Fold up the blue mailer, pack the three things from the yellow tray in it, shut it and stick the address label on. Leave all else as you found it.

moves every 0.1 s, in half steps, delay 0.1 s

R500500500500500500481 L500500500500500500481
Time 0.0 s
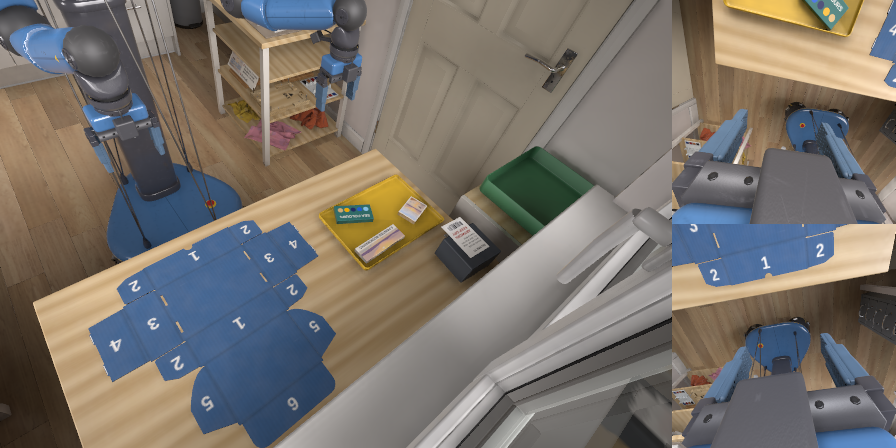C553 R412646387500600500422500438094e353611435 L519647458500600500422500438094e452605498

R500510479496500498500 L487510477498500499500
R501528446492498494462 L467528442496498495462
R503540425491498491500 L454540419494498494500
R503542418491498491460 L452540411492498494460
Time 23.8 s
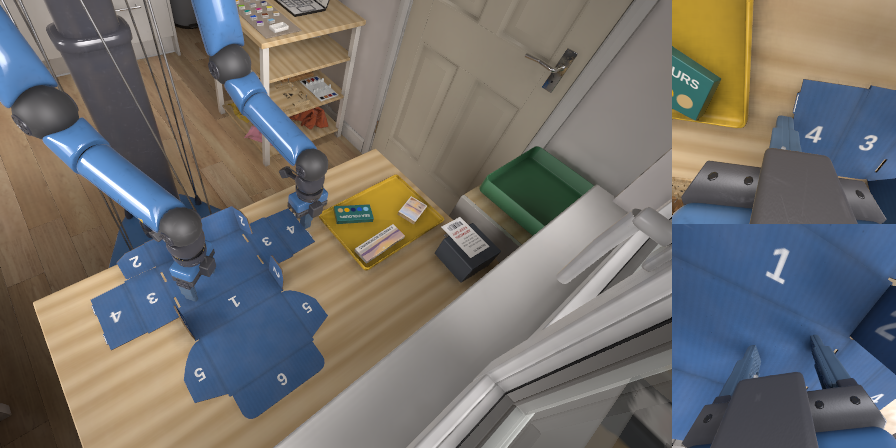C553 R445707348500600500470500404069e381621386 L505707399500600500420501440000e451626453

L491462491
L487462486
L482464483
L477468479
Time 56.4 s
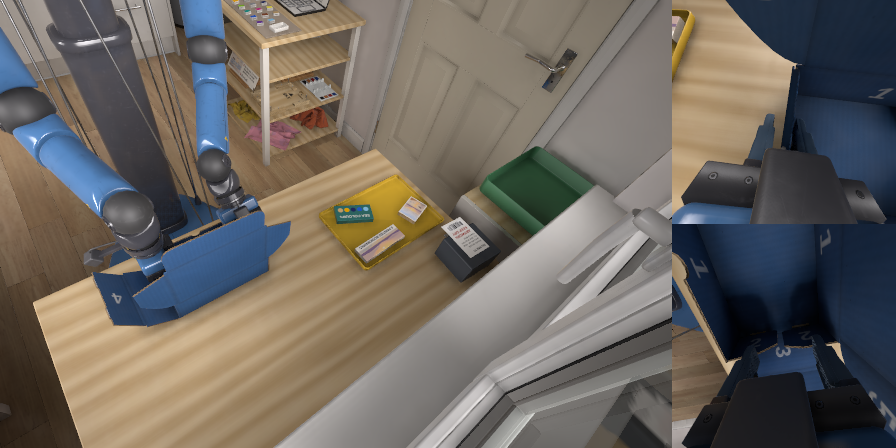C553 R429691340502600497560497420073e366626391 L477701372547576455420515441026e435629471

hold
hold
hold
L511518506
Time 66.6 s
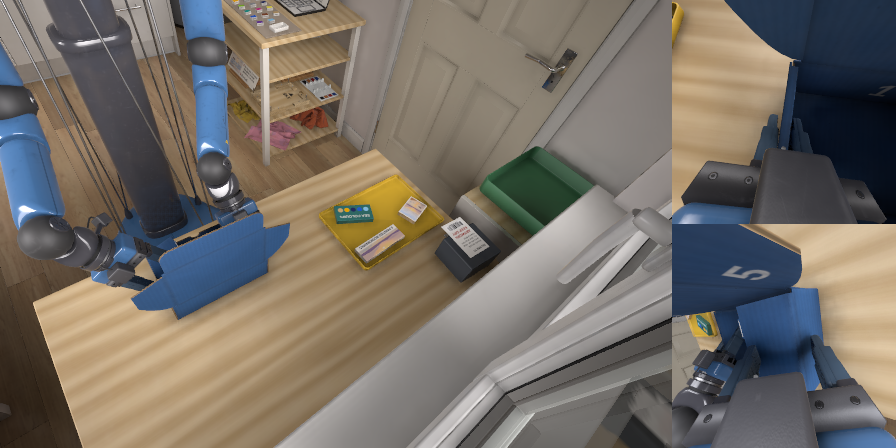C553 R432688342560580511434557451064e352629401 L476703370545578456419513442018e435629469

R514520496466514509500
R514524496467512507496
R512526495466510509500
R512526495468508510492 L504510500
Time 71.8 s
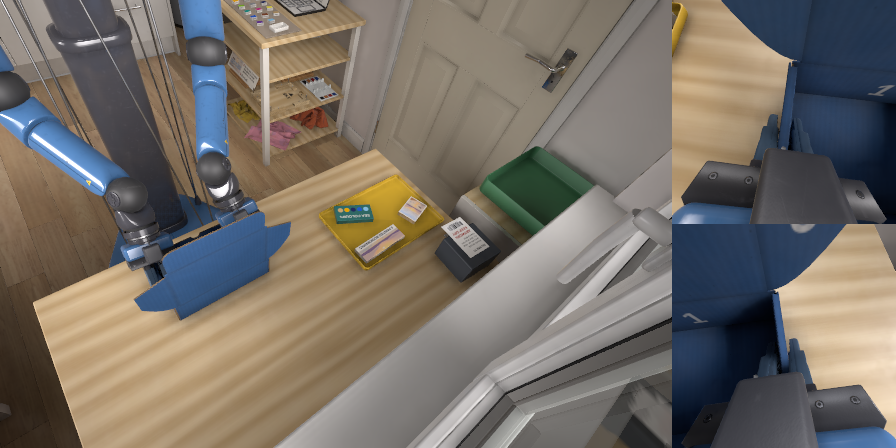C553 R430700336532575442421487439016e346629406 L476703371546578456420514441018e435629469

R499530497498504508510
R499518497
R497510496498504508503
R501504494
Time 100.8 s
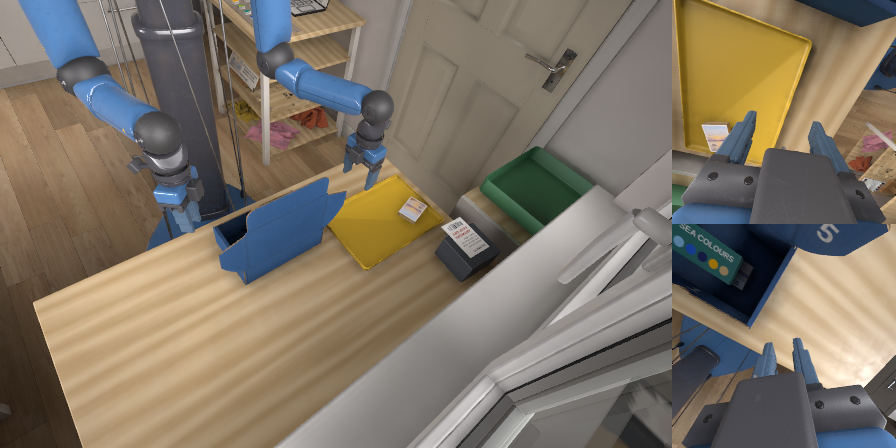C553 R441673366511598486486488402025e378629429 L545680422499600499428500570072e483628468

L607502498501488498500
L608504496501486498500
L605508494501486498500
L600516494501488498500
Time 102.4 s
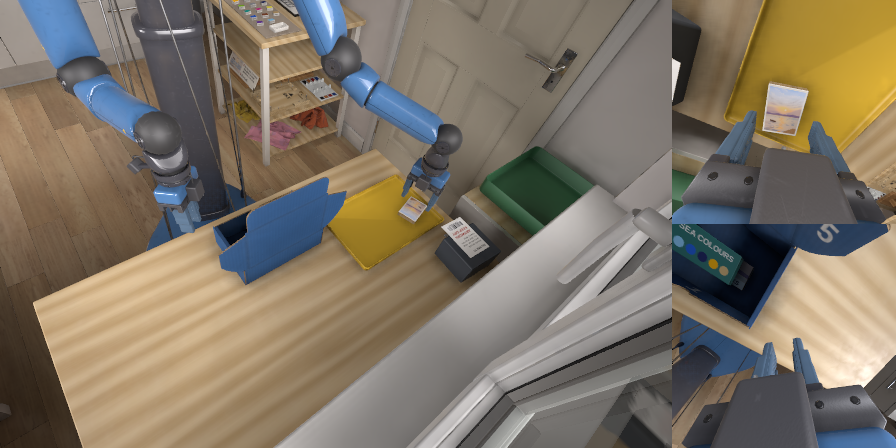C553 R441673366511598486486488402025e378629429 L586697419500600500418500558072e518612453

L500534500
L499528502
L500516500
L500504500
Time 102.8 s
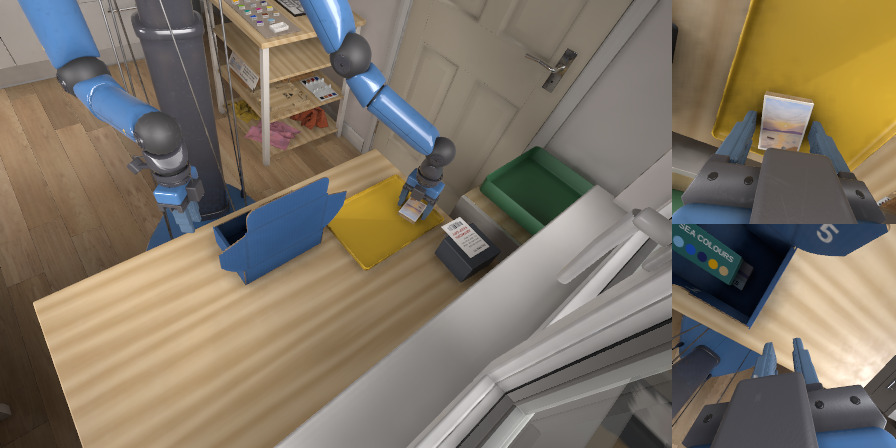C553 R441673366511598486486488402025e378629429 L586706419500600500419500558072e523608450

hold
L499498502500500500496
hold
L500500500
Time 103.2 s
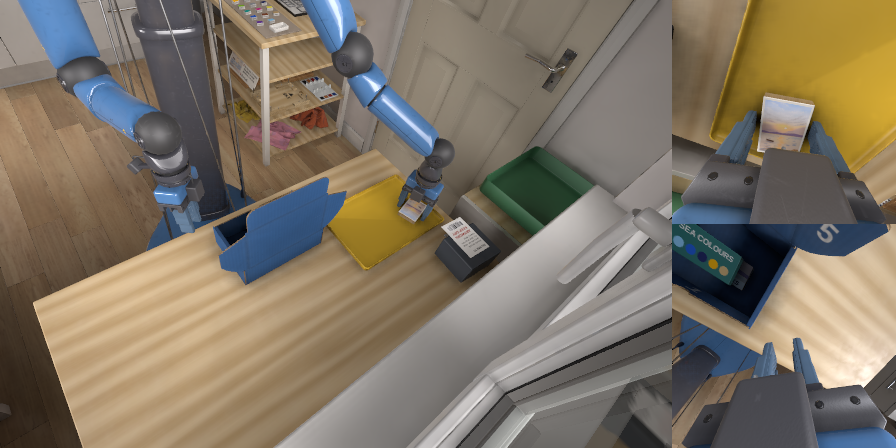C553 R441673366511598486486488402025e378629429 L586706419500600500419500558072e523608450

hold
L500498500500500500496
L500498500500500500496
L500500500500500500496
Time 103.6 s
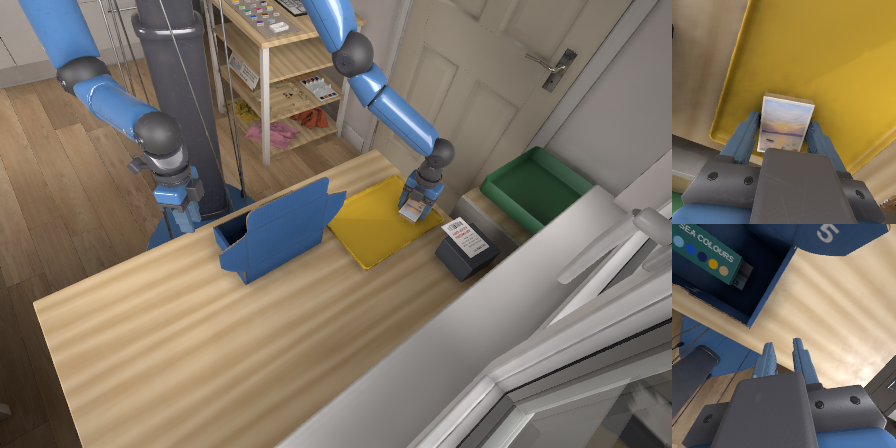C553 R441673366511598486486488402025e378629429 L586706419500600500419500558066e523608450

L500500500500500500496
L500500500500500500496
L500500500500500500496
L500500500500500500496
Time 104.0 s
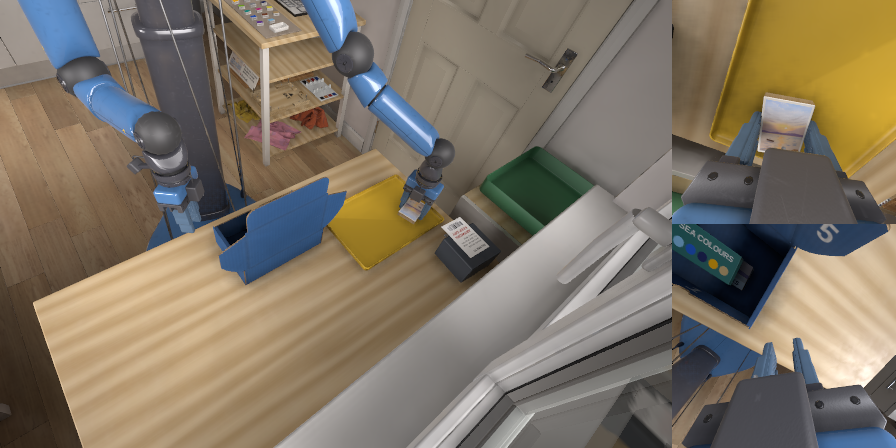C553 R441673366511598486486488402025e378629429 L586706419500600500419500558058e524608450

hold
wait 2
L497468501
L493436501
L483416502500502500500
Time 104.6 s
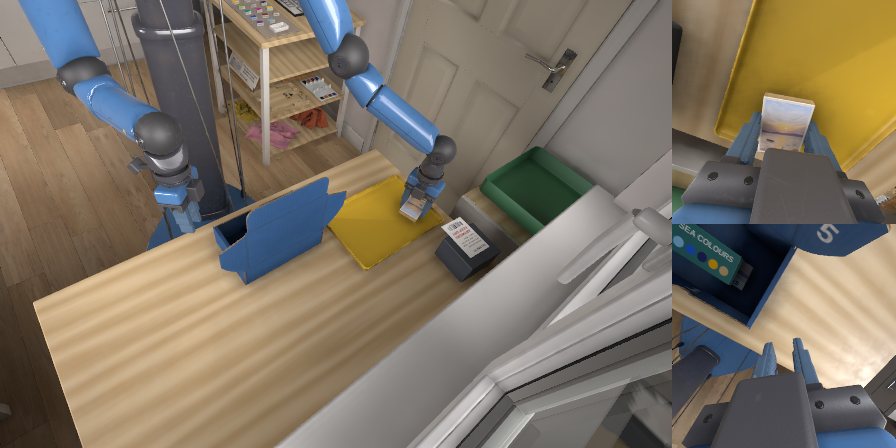C553 R441673366511598486486488402025e378629429 L586701419500600500419500558058e521610451

L471406503500504500500
L446418503499508502500
L423440505501510503500
L404466506502510501500
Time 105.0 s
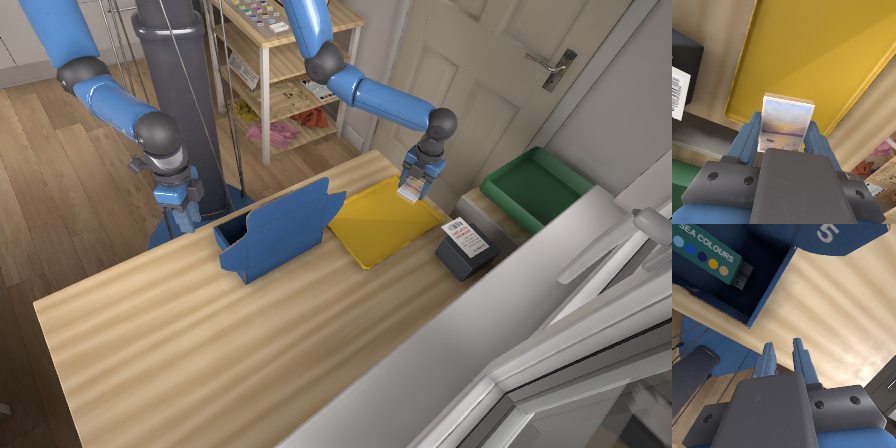C553 R441673366511598486486488402025e378628429 L577683419500600499421501561058e508619456

L395486506502512501500
L392496507499514502500
L392498507499512502500
L391498501500512500500
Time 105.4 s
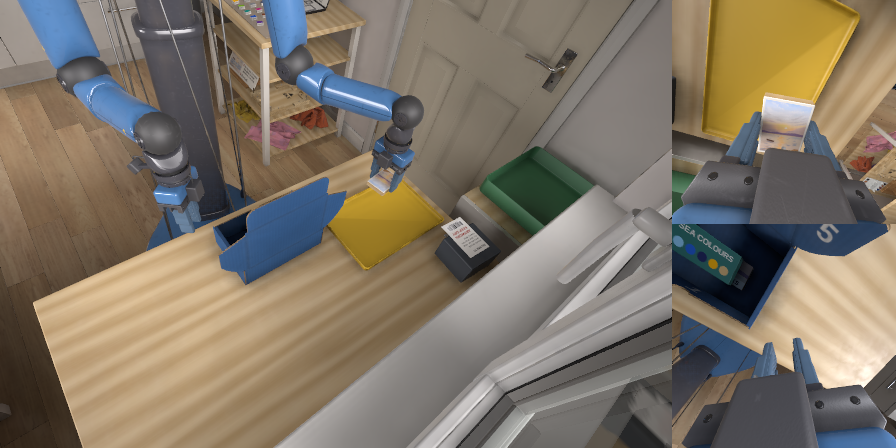C553 R441673366511598486486488402025e378629428 L554680421500600499427501568058e490626464

L392498495502512501500
L396498483501510503500
L400500472499508502500
L403502458499506502500
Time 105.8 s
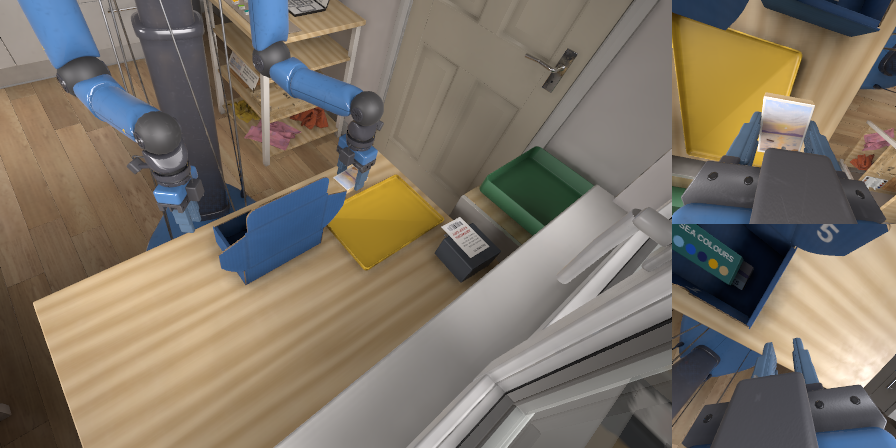C553 R441673366511598486486488402025e378628429 L531680418500600500433500574058e475629473

L408502447499506502500
L413502438
L416502433499502502500
L417502429499502502500
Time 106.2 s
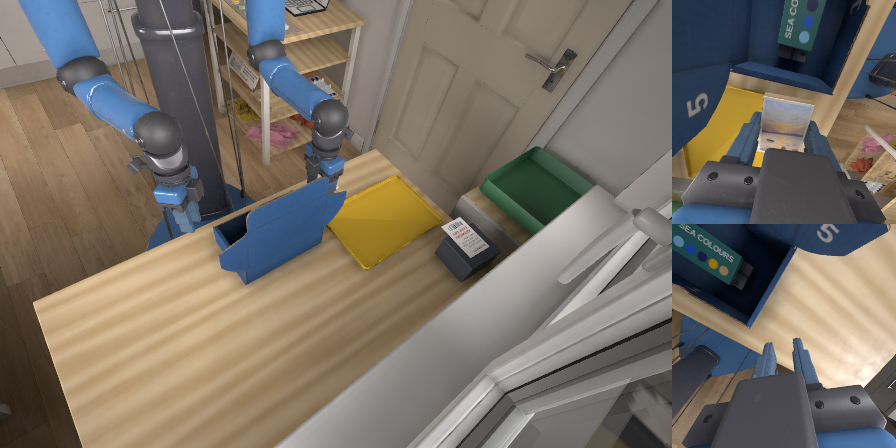C553 R441673366511598486486488402025e378629429 L511680406500600500435500576058e471629476

L417502429499504502500
L417500429
L419502430500502500500
L435516443
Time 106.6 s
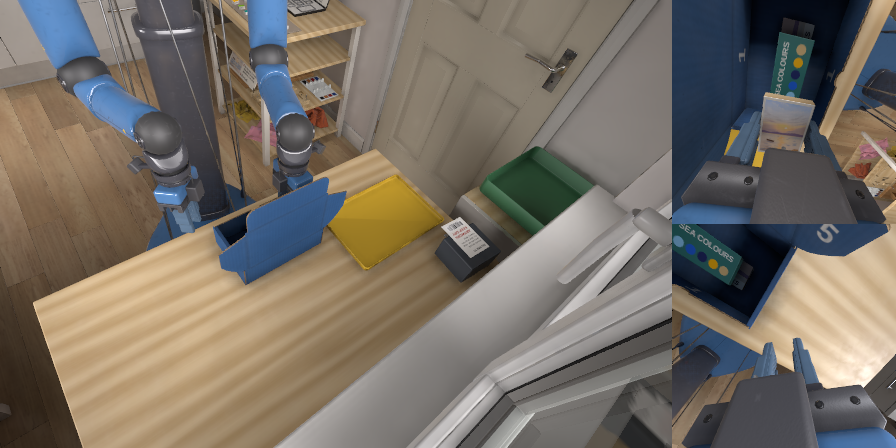C553 R441673366511598486486488402025e378629429 L493681391500600500437500578058e473629470

L455534461499502502500
L477528479
L493510492
hold
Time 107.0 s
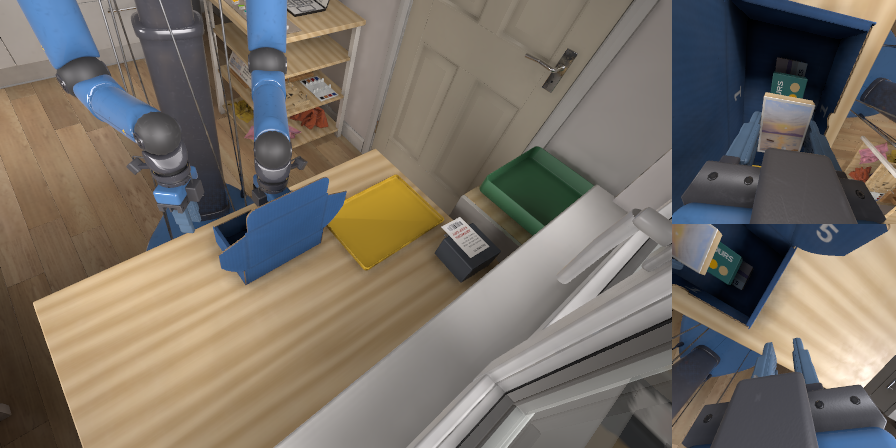C553 R441673366511598486486488402025e378629429 L484686384500600500438500579058e473628463

hold
L499538502
L499574502
L499564502
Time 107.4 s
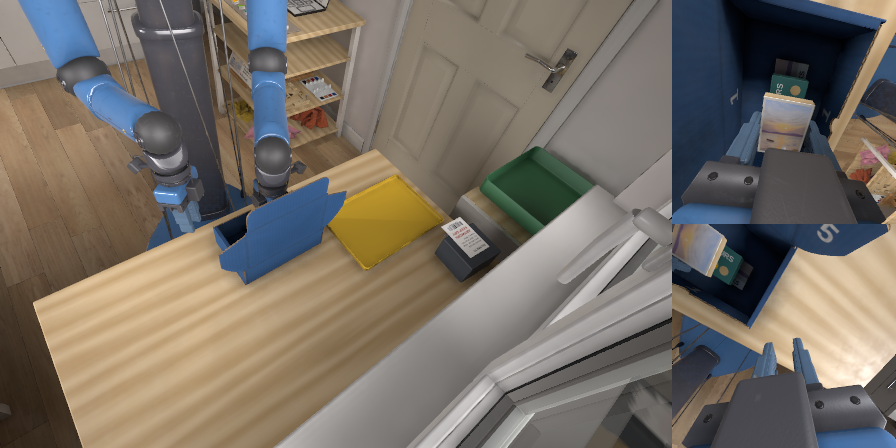C553 R441673366511598486486488402025e378628429 L484692384500600500438500578058e473628463

L500534500500500500515
L500514500
hold
hold
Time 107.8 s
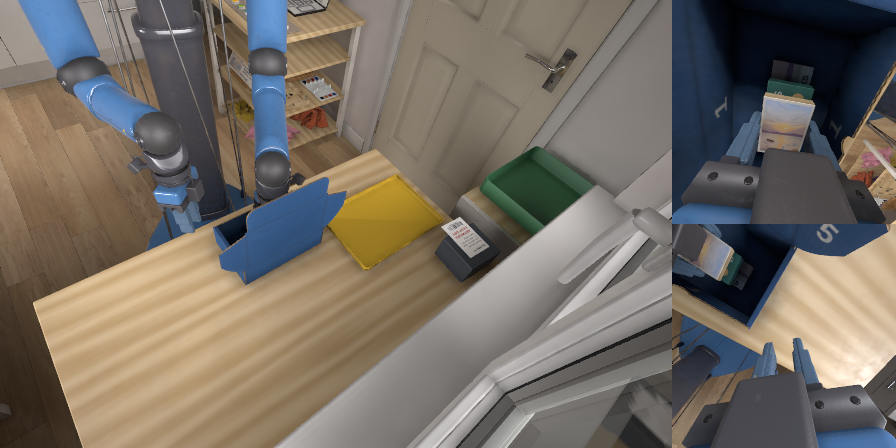C553 R441673366511598486486488402025e378629429 L484699384500600500438500578058e473628462

hold
hold
hold
hold
R493502483503486504500 L500454500
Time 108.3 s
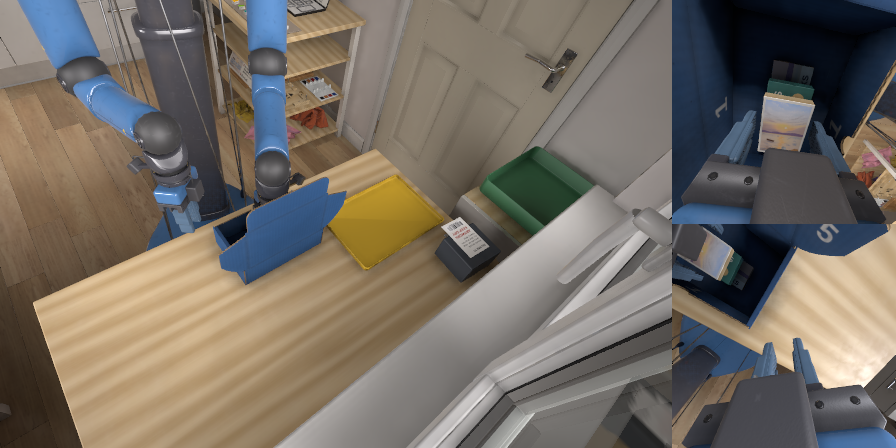C553 R441673366511598486486488402025e378629429 L484699384500600500438500578073e473628462

R489506465505470507500 L497408496498500499496
R487508457507466508500 L489396487493504496500
R487510457508466511500 L479400480488508493490
R486508459506466510500 L470406471483512489500
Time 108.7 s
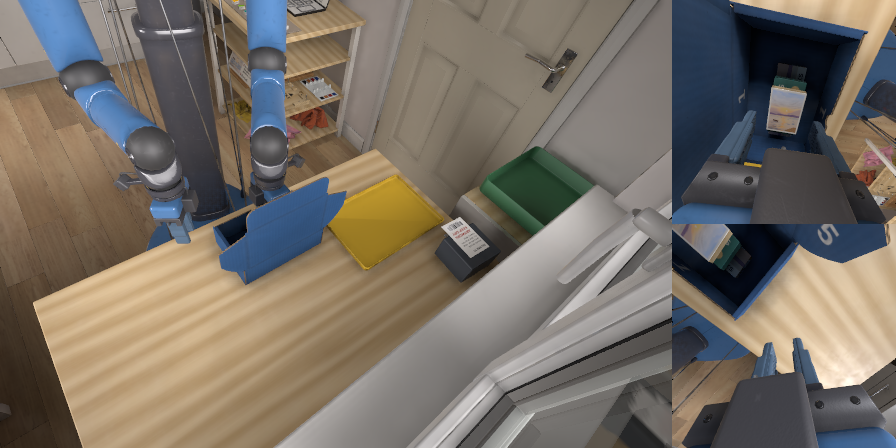C553 R439674359508599492507492401025e381628424 L482681382502600496440504580069e473628464

R486506459507466508500 L465410463481514488494
R486508459507466508500 L461410462480516487500
R487508461506470510500 L461408462480516487494
R492504477503482506500 L462410460477514488500
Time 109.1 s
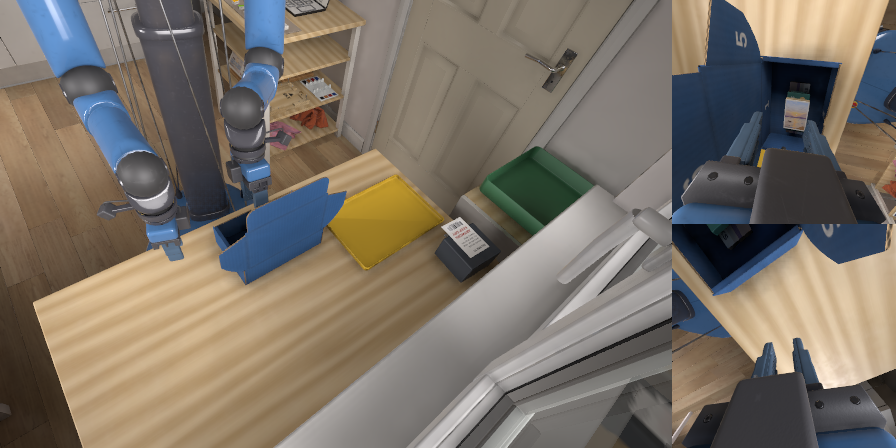C553 R436677349502600500533499406025e387625415 L475660374510598480450522584051e471628462

L462410460477514488494
R500498500 L461410462480516487500
L464414465481514488500
L477448479488508493500
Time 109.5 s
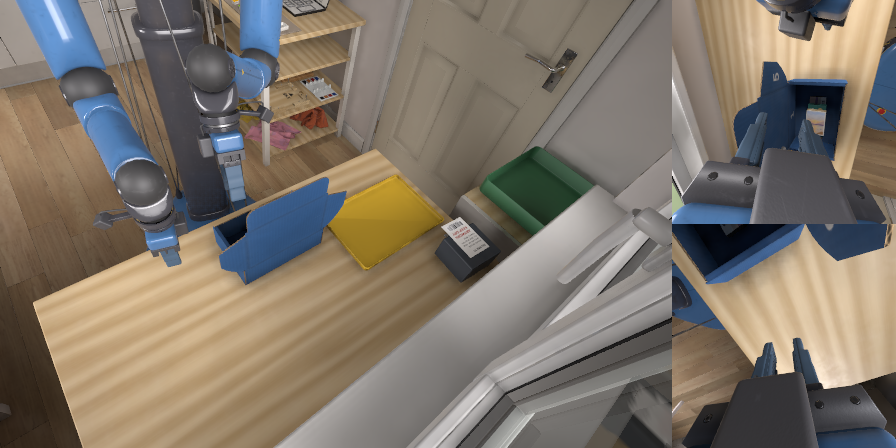C553 R435677347500600501538500408025e388624411 L465638365517591462464542583045e467626454

hold
L501500498
hold
hold
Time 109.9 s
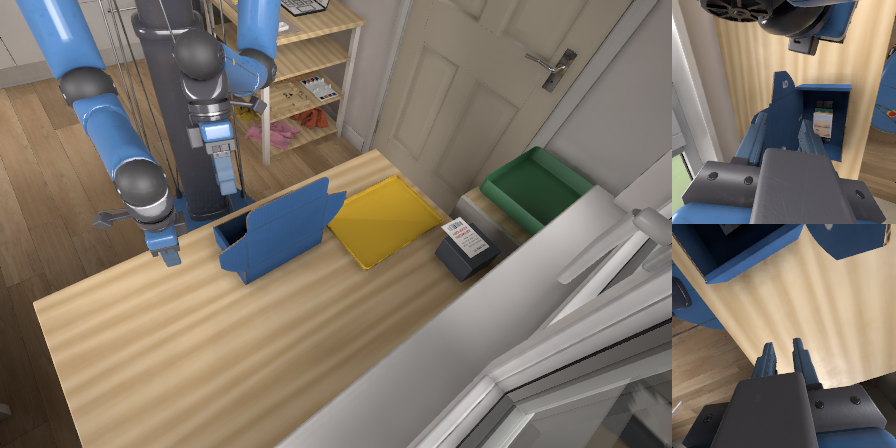C553 R435677347500600500538500408025e388624411 L464636364517590460465544583045e467626454

hold
R499500502
hold
hold
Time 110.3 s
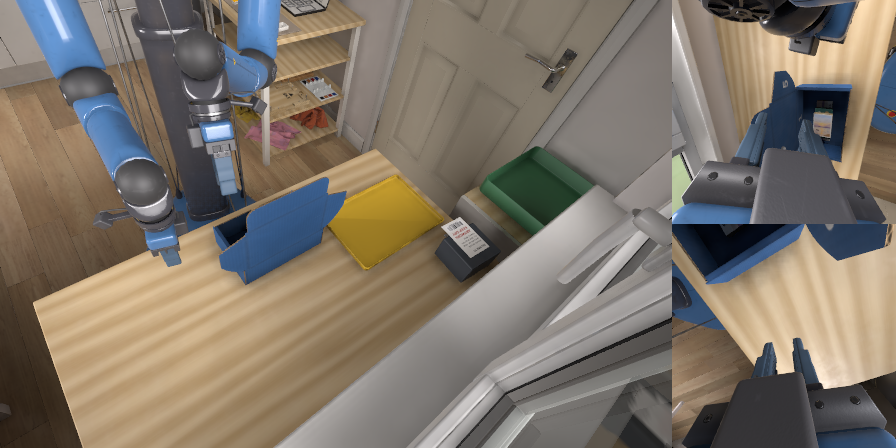C553 R435677347500600500538500407025e388624412 L464636364517590460465544583045e467626454

hold
B498500505
B492498518
R499498502 B485495535
B478492550
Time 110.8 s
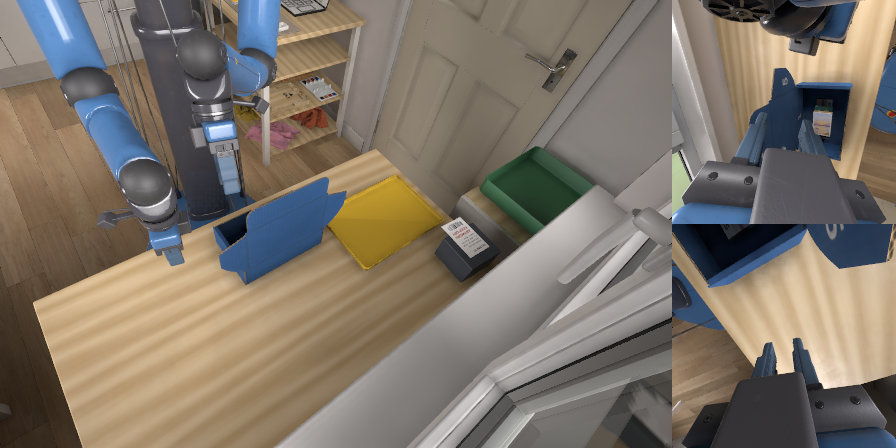C553 R438677349500600501540501408025e389624412 L466636365518590460463543582045e467626456

B474491558
B474491559
B478492553
B483494541
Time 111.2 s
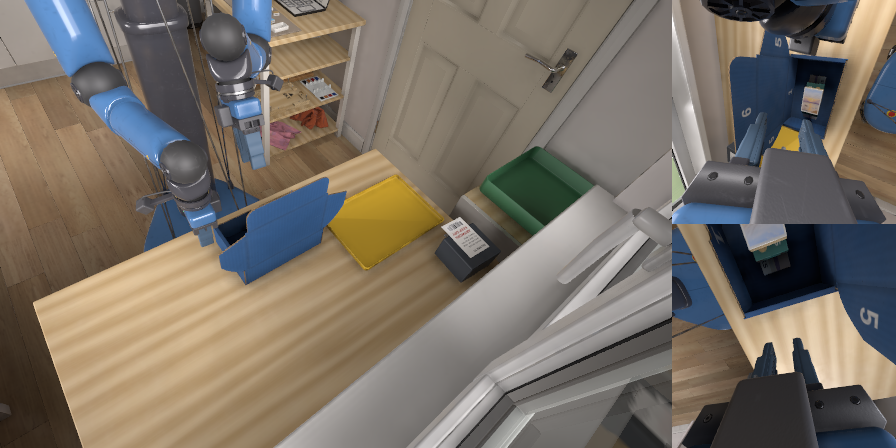C553 R451676365500600500557500418025e392624418 L477636387525590464448544574045e460626477

B491497524
hold
hold
hold
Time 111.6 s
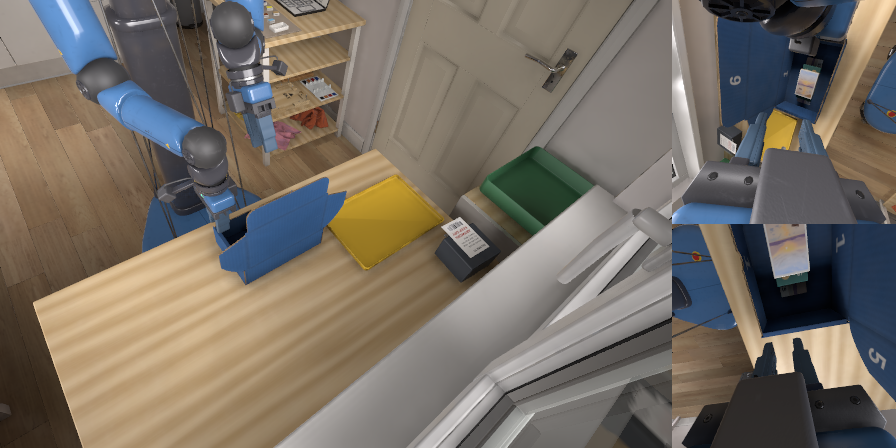C553 R455676371500600500562500421025e393624419 L479636394527590465444544570045e458626481

hold
hold
hold
hold
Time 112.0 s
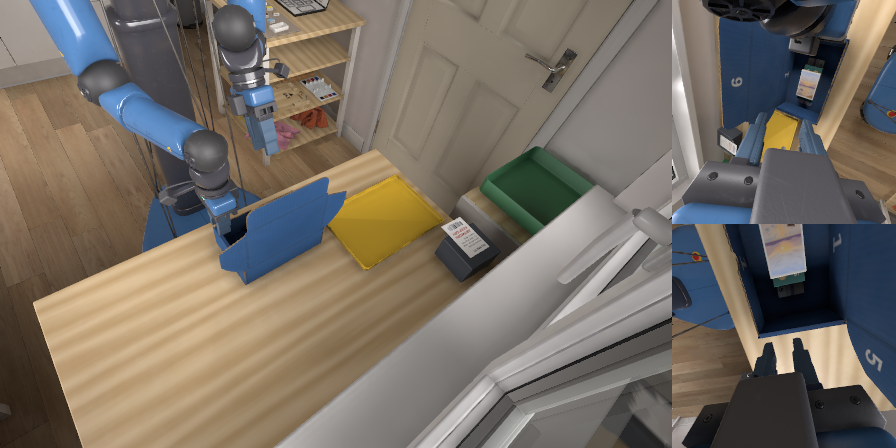C553 R456677370500600500562500421025e393624419 L480636393527590466444544570045e458626481

hold
hold
hold
R502528501 L534492475
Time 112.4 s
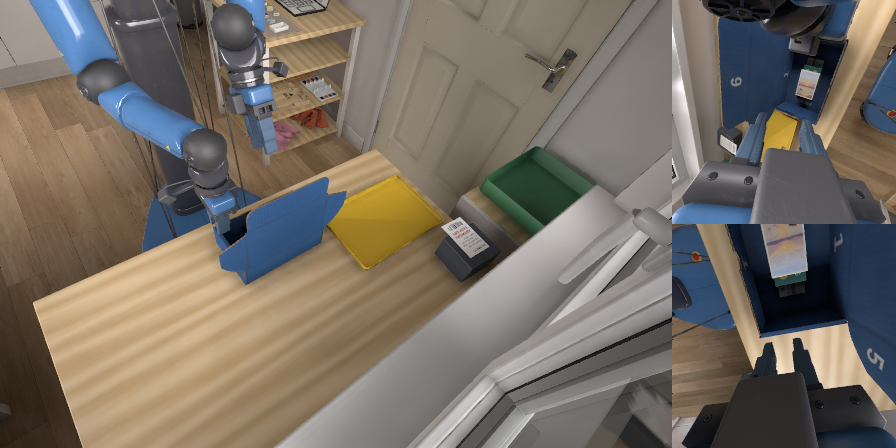C553 R456677370500600500562500421025e393624419 L480636393527590466444544570045e458626481

R502556501 L567484450
R502556501 L580484438
R503542499 L577490436
R501530498 L566508440
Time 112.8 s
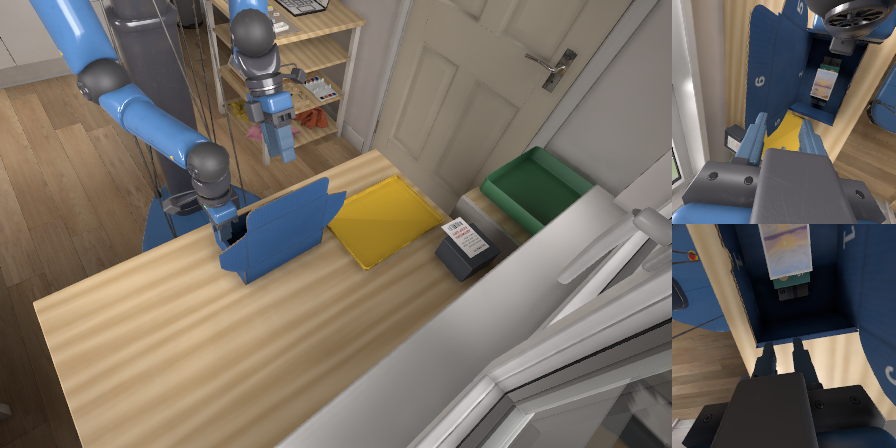C553 R456686370500600501561501421025e393624419 L491634384527590466444544570045e462623471

R500518500 L549526447
R499508502 L532540460
L518546474
L509532487
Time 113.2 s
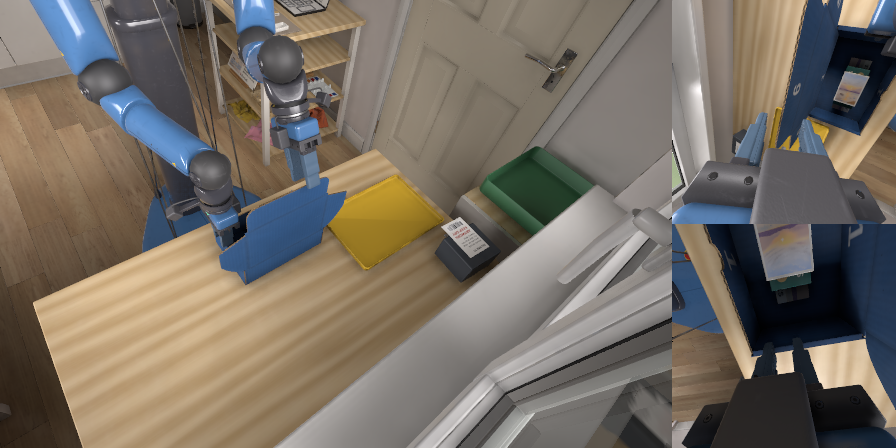C553 R456689370500600500562500421025e394624419 L503639373527590466444543571045e467619463

hold
hold
hold
L493502510498500499480
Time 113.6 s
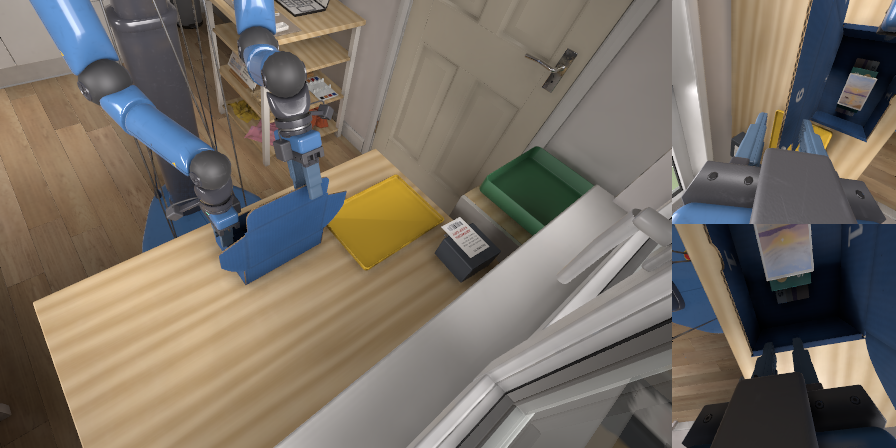C553 R456689370500600500562500421025e394624419 L504643371527590466444544570045e468619463

L485506519496500498462
L482508522497500496500
L482508522496500495460
L483508518486500488468
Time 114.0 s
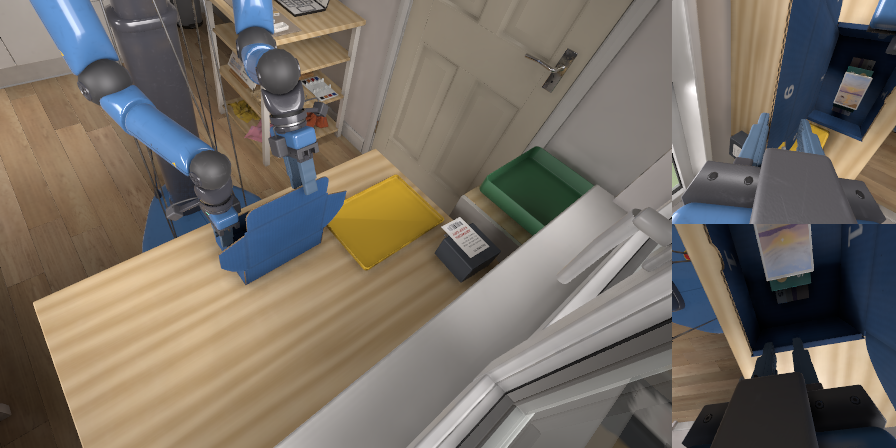C553 R456689370500600500562500421025e394624419 L501643375529589464445546570032e466621467

L487510516476500481500
L489510512471500478500
L493506510467500476500
L493508510467500476500
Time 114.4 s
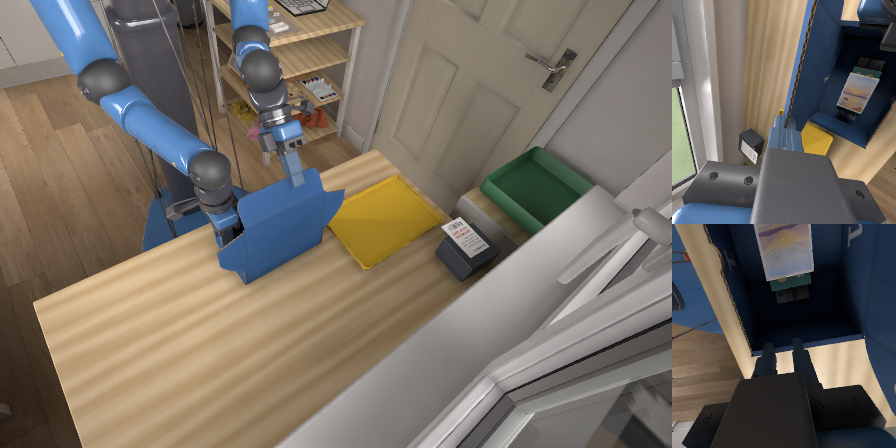C553 R456689370500600500561500421025e394624419 L498646379539578451452562562002e460626481

L493508510467500476500
L494510508467500476500
L494510508467500476500
L494512508469500477500
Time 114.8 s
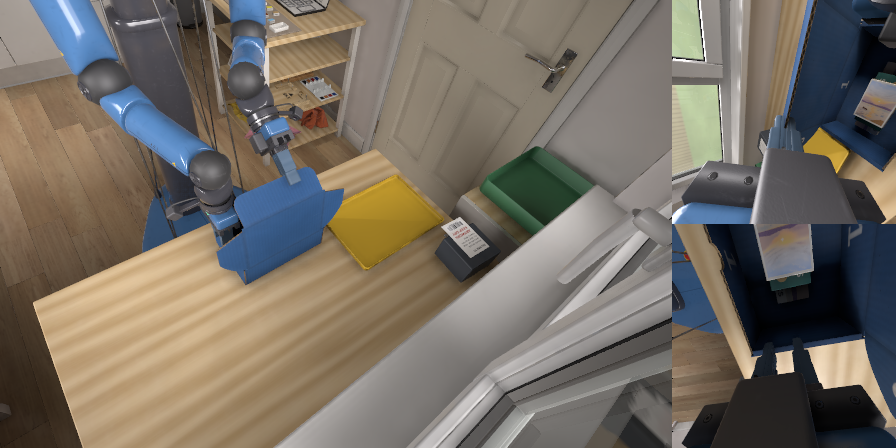C553 R456689370500600500561500421025e394624419 L496648382552553434467585542002e456629501

L495512509469500477500
L496512507470500475500
L496514507470500475500
L497514505469500477500
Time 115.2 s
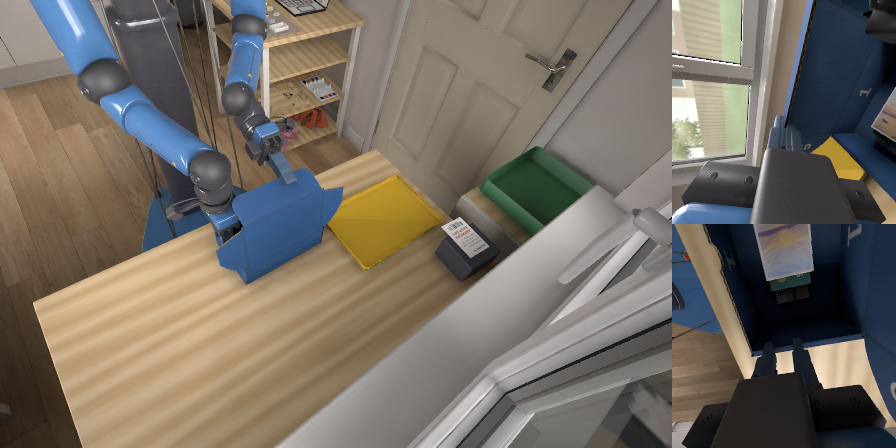C553 R457689370500600500562500421025e394624419 L495650384559530425482595523002e456629507

L497514505471500478500
L497516505473500479500
L498516504471498478500
L501516503471498478500
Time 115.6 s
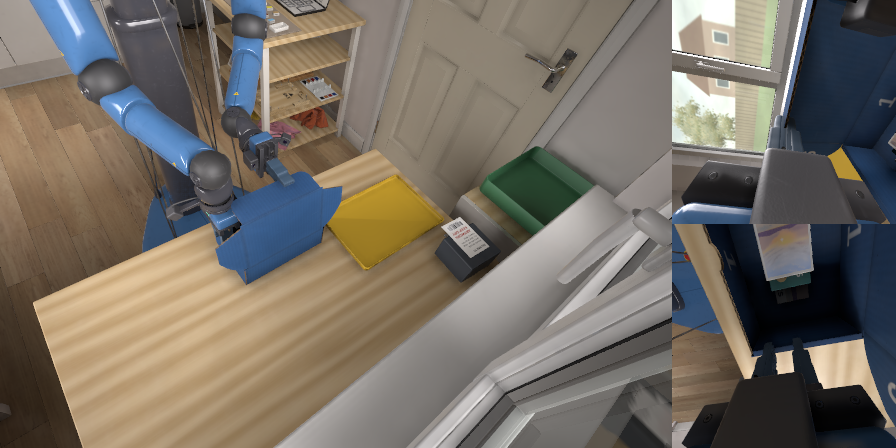C553 R457689370500600500562500421025e394624419 L493654385562501421499600501002e456629507

L501516503471498478500
L501520503471498478500
L498524504471498478500
L498524504482500486500
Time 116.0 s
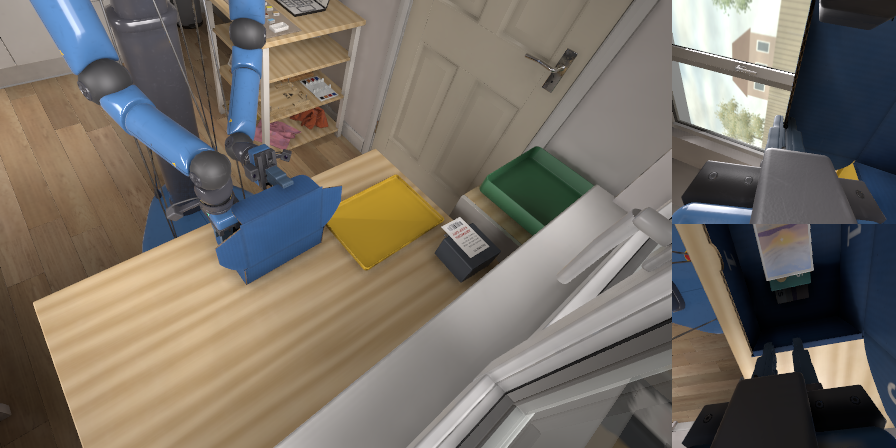C553 R457690370500600501562500421024e394624418 L493655385559472425517596478005e456629496

hold
hold
hold
L500514504517498511510
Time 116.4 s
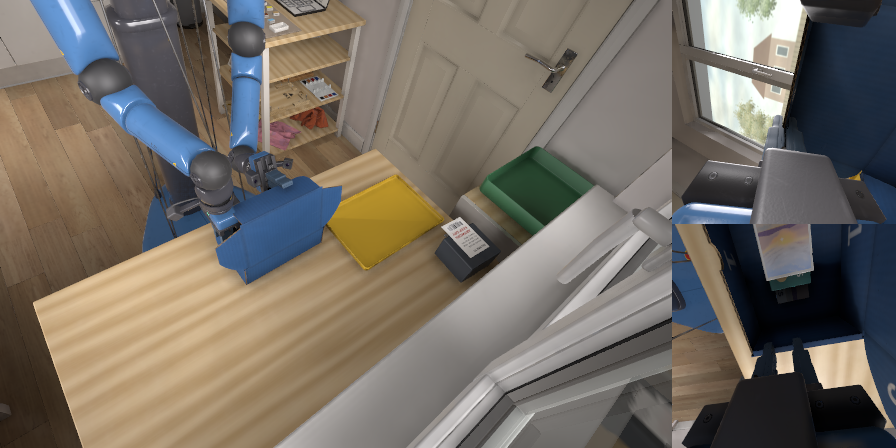C553 R457690370500600500562500421024e394624418 L493656385557461427523592469006e457628489

L499508506527498521515
L498500508530498525500
L498492508531498523519
L498484508528500524500
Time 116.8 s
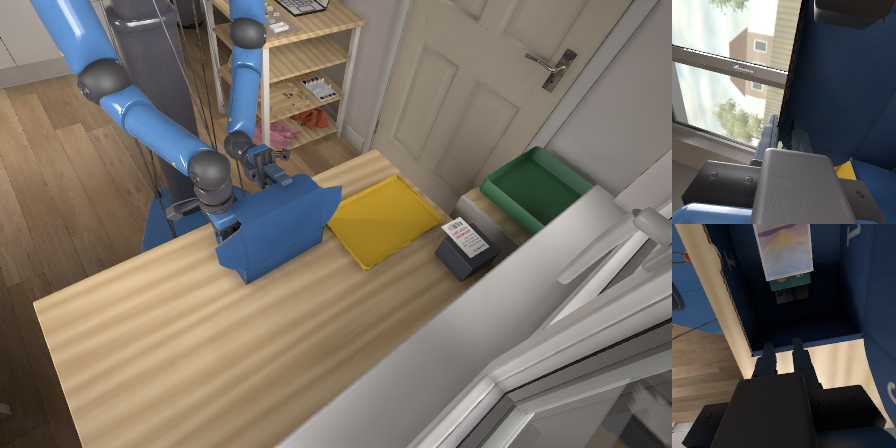C553 R457689370501600500562500421024e394624419 L493656386561481423512598485022e456629501

L495484513527502526500
L494484528524506526500
L496484541524510528500
L503488542522510527500
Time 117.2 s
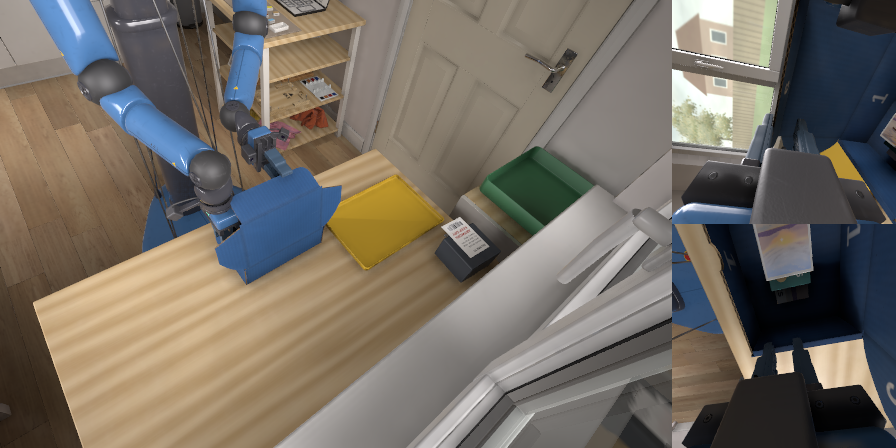C553 R457689370500600500562500421024e394624419 L491652390560510421492600506030e456628514

R496506500 L508492536519508528500
R493478496504500497500 L516498529517508527500
R487440491506500492500 L522500523518508525500
R485416481512500486500 L525500522518508525500
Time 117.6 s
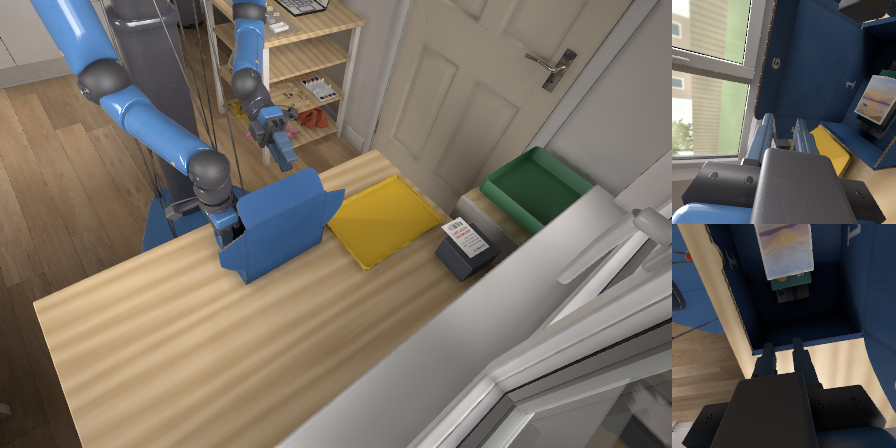C553 R456688370501600501562500421025e393624419 L494650398550534420472594522030e453626524

R487412473518500478500 L525500525520510526500
R490412463521500473500 L527500526521512529500
R493418458522500471500 L528500524521512529500
R501430451522500471504 L528500519521510529500
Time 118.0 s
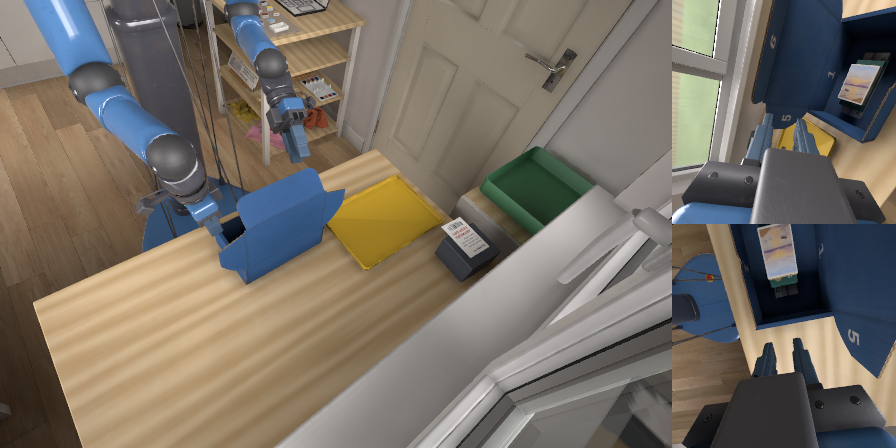C553 R453666363520597515561500421025e391623412 L500650405533557424454580540030e448627520

R511444436521500473500 L529500518523510530500
R524466420519500476510 L531502514523510530500
R538492411517500482500 L533504511521510529500
R535506426511500488500 L535506503521510529500
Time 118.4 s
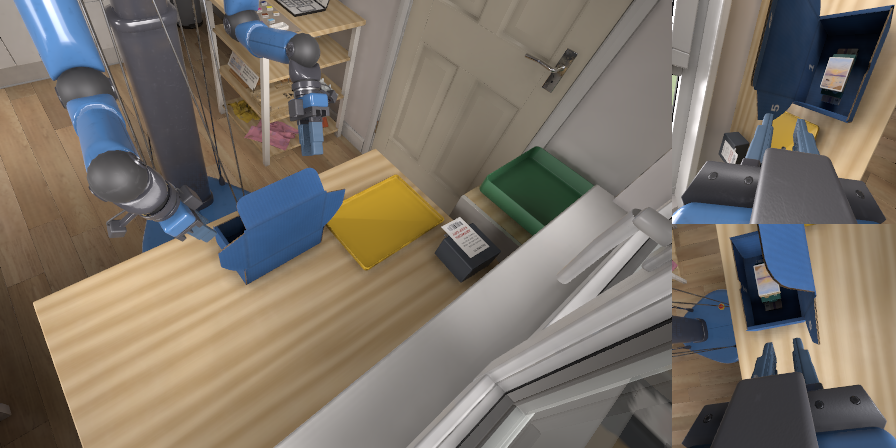C553 R456656350537589529562500421027e393618400 L506650408515572432443563554030e451629510

R520506463 L537508495523510530500
L539510487523510530503
R501500503498500499500 L540512476521510529500
L543516466521510529504
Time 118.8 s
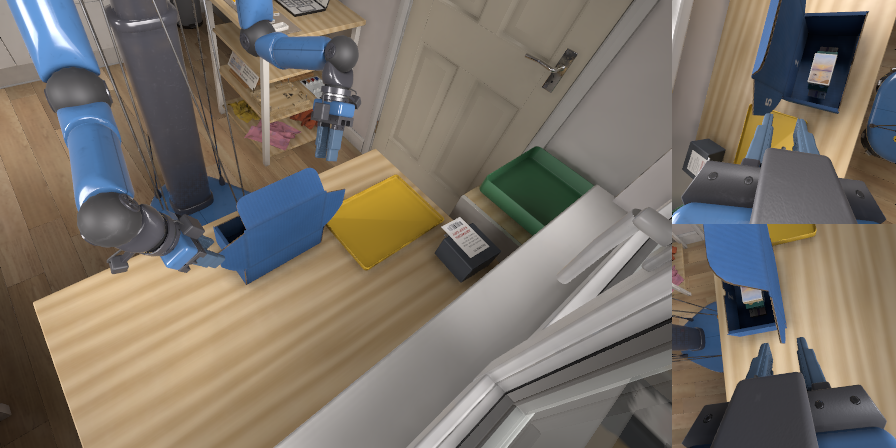C553 R460657340541585533562501421035e397612390 L515652407492582444437539567030e465628494

L545518458523510530500
L546516456521510529500
L545516458520508526500
L536514467517506523500
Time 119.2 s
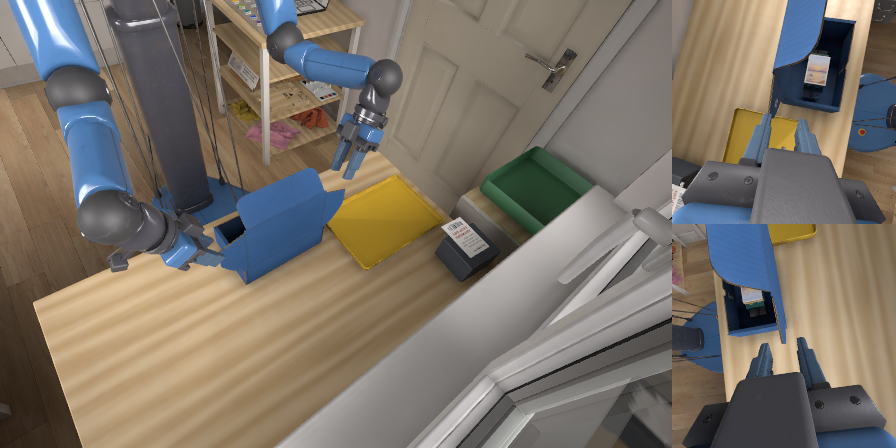C553 R460657340542585533562500421035e397612390 L524655398468586459436513576034e485620476

R499498502 L518506483510504512500
hold
hold
hold
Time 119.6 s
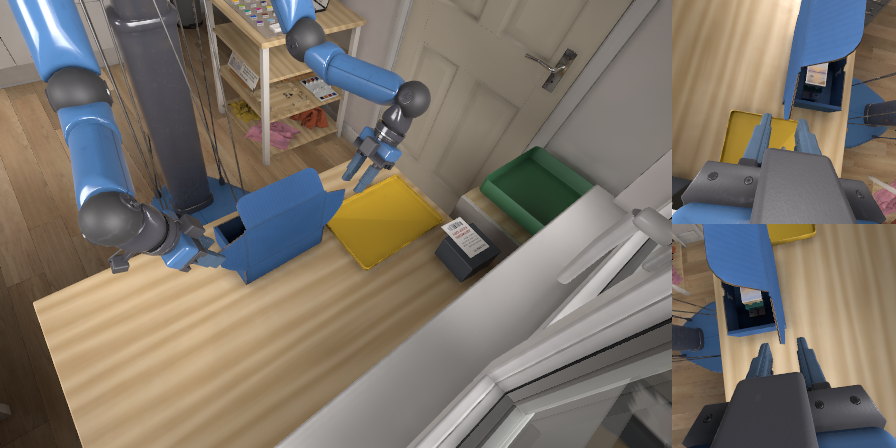C553 R461657340542585533562500421035e397612390 L530657393458585467438500579034e495611467

hold
hold
R501502498
hold
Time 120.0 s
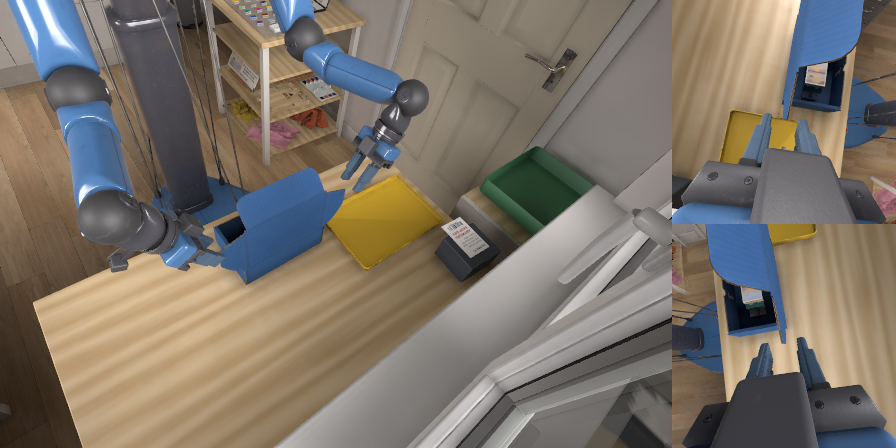C553 R460657340542585533562500421035e397612390 L529657393458585467438500579034e495612467

hold
R500498500
L498500499
R500500500500500500497
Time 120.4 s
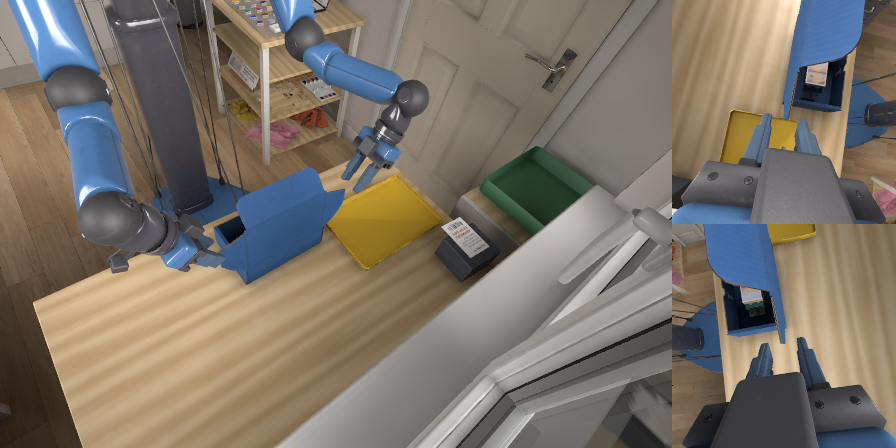C553 R460657340542585533562500421035e397612390 L529657393458585467438500579034e495612467

R508520511498500499497 L489518494498500499500
R519544524495500497500 L476544490496500498496
R526554527 L469556486496500498500
R525552525 L471552482
